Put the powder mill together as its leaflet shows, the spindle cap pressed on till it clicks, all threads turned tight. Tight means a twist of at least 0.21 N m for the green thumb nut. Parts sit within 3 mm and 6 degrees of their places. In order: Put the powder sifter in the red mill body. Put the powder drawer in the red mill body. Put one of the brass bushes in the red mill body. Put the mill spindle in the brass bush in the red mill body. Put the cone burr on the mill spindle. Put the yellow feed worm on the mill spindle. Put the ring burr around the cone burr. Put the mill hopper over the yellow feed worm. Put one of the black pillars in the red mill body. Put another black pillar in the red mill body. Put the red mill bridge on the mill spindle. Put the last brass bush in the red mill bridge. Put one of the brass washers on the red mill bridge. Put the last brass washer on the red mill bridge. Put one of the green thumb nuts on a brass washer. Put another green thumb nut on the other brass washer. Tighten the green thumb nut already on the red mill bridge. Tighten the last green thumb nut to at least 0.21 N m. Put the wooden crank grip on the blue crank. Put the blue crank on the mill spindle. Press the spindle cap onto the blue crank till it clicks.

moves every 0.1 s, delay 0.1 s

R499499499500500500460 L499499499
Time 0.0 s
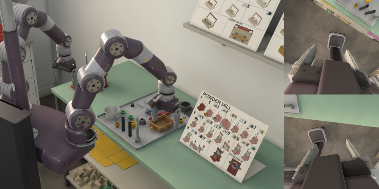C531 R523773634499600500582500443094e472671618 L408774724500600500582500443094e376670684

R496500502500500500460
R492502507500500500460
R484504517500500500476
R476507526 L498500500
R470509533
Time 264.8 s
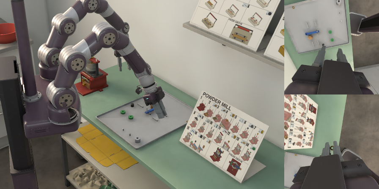C531 R521786659538588472440500420014e457681656 L483787777504598480402500479040e441683760

B498517413
B498517413
B499516415
B499516416
B498516417
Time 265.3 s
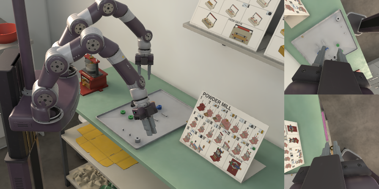C531 R505786626527588461418500443014e444681644 L507787751498598480401500511040e461683748

B498516421
B498515422
B499514426
B499514429
B498514432
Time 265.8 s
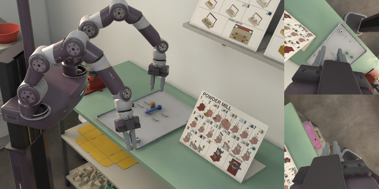C531 R483786603515588455405500469014e430681637 L520787722492598481408500539040e475683733

B498513436
B499512440
B499510445
B499510448
B499509453
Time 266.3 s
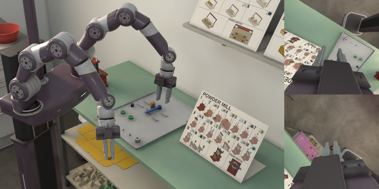C531 R463786591505588453401500490014e420681635 L524787699488598483418500557040e482683721

B499508458
B499507463
B499507467
B499505473
B499504478
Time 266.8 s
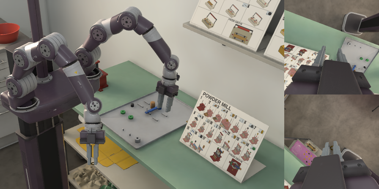C531 R448786584498588453400500505014e412681635 L524787682486598485427500569040e486683710

B499503484
B500502490
B500501495
hold
hold
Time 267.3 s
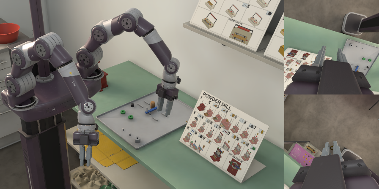C531 R442786582495588453401500510014e409681635 L524787676485598486431500573040e486683706

L501501507499497501486
L505505515498492501500
L511510527497486502500
L516513537495481504500
L519515543493477504500
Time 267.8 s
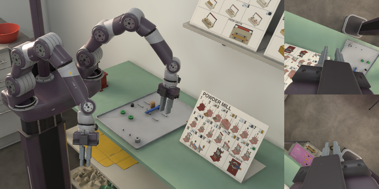C531 R442786582495588453401500510014e409681635 L527790684485597480421500562026e491686713

L521517547493476504500
L521517548493475503500
L521517547492475502500
L522516547492475501500
L523516547492475501500
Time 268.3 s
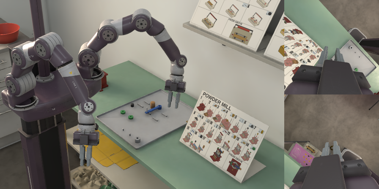C531 R442786583495588453401500510014e409681635 L540799709491591460402500521026e500695734

L523516547492475500500
L523517548492475499500
L524517548492475498500
L524517548493475497500
L524519548493475496500
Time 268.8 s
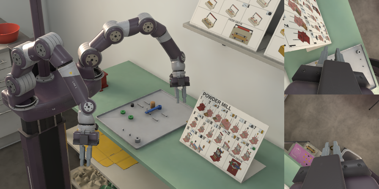C531 R442786583495588453401500510014e409681635 L552808731510585448402499481026e503706750

L523522547493476496500
L522528543494478496500
L519535537496481496500
L513544526497486496500
L507550515499491497500
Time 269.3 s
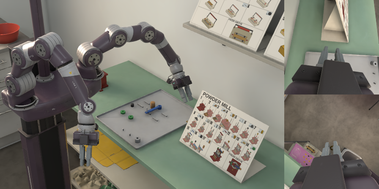C531 R442786583495588453401500510014e409681635 L565822755535577447417499444026e503725765

L503548506500496498500
L500541502
L499529500
L499518499
L499508499
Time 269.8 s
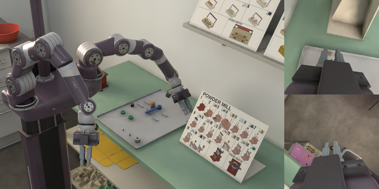C531 R442786582495588453401500510014e409681635 L567845759541575448422500437026e502749768

L499502499
hold
hold
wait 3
L499498498
hold
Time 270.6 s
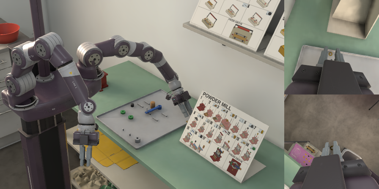C531 R442786583495588453401500510014e409681635 L567847759541575449422500437026e502752767

hold
hold
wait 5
L498502500
L498507500
L498513499
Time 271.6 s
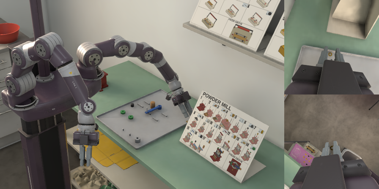C531 R442786582495588453401500510014e409681635 L567848758541575449422500437026e502752767

L498516499
L498514499
L498508500
L499503500
hold
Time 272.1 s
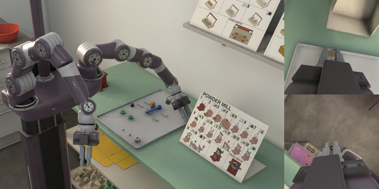C531 R442786583495588453401500510014e409681635 L567855758541575449422500437026e501761766

hold
hold
L499499500
L499500500
L498502500
L498503500
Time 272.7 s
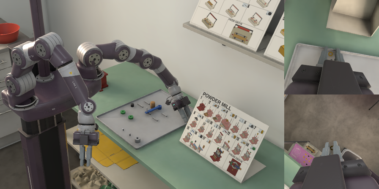C531 R442786582495588453401500510014e409681635 L567856758541575449422500437026e501762766

L499502500
L499498500
hold
hold
hold
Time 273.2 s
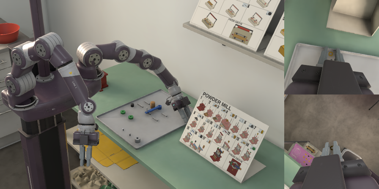C531 R442786583495588453401500510014e409681635 L567856758541575449422500437026e500762766

hold
hold
L498499499
L499500499500500500496
L499499500
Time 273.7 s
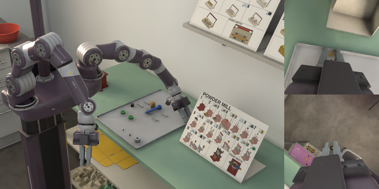C531 R442786582495588453401500510014e409681635 L567856758541575449422500437024e501762766

L499499500500500500496
hold
L499499500500500499496
hold
L498499500500500500496
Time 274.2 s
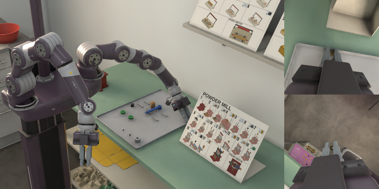C531 R442786582495588453401500510014e409681635 L567856758542575449422500437015e500762766

hold
L499498500
L499492500
L499483500
L498470500
L498459499
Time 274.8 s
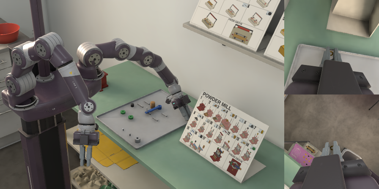C531 R442786583495588453401500510014e409681635 L567852758542575449422501437014e501758766

L498450499
L498447498
L497445495
L496446491
L494447486499502500500
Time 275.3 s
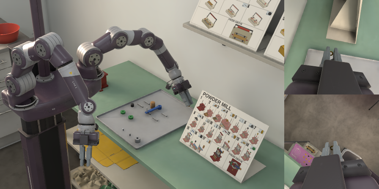C531 R442786583495588453401500510014e409681635 L566826757542575450423501437014e502732766

L493449481
L490453475499503501500
L488457468
L487462462500503500500
L485468458500503500500
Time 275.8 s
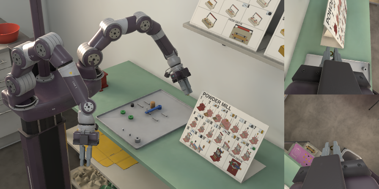C531 R442786583495588453401500510014e409681635 L562802744541575448421501439014e498707759

L483474454499504501500
L483479452499504501500
L483481451499503500500
L483482453499503500500
L484484458
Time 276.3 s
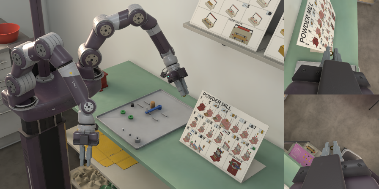C531 R442786582495588453401500510014e409681635 L554790720538575446418501443014e491692744

L487487466500503500500
L490490476
L494493485
L496496492
Le505498500
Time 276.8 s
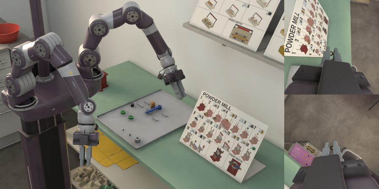C531 R442786582495588453401500510014e409681635 L549785706536576446416501445014e486686735

hold
hold
B499500501
B492499509
B479496524
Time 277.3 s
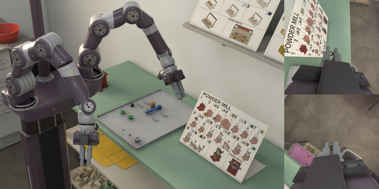C531 R442786583495588453400500510014e409681635 L548785706536575445416500445014e487685735

B465493540
B453490554
B445488563
B441487566
B443488565
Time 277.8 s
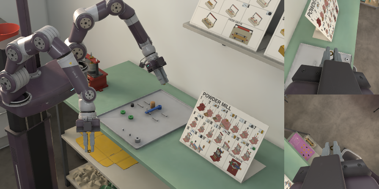C531 R444785607504588453400500492014e402681650 L526785748546575452428500431014e464685761

B449489559
B459491548
B472494532
B487498516
B491503512
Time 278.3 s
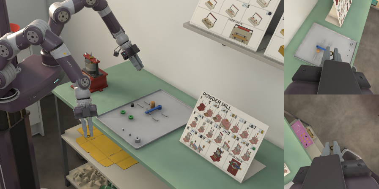C531 R441785630512588454403500475014e393681667 L498784782554575461441501419014e431685788

B484510522
B472516539
B462521553
B454524562
B450526567
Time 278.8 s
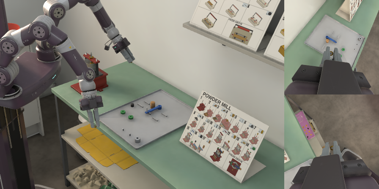C531 R445786659519588457408500460014e390681689 L479785818558575470454500411014e410685814

B451526566
B458523558
B467517546
B478512531
B490506515
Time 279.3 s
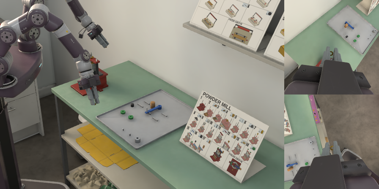C531 R443786695526588461417500444014e385681712 L446785858563575481471500404014e383685838

B495509512
B493520524
B488533541
B483543554
B479551563
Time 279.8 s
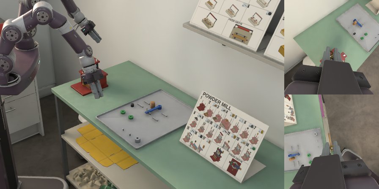C531 R447787722530589465424500434014e384681735 L430785884564576489483501402014e365685861

B477555567
B478552564
B481545557
B486534543
B492521527
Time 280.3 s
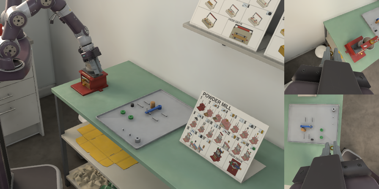C531 R441785774538588471439499420014e380681769 L392785930566575502503500400014e338685889

hold
hold
hold
hold
hold
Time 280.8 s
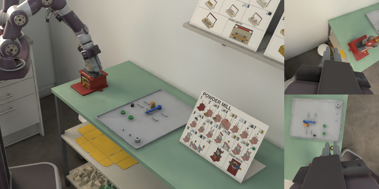C531 R441786779538588473442500419014e379681777 L387785933565576504506501400014e331685895

hold
hold
L500498498500500500500
hold
hold
